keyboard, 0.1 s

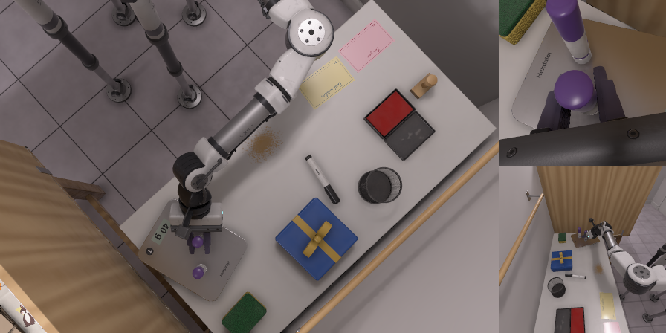R -113 1254 -74, 1 69 -72, -100 1 -1, 24. Camera 1322, 0 100 9, 100 0 0

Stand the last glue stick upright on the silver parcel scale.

> f2 x4
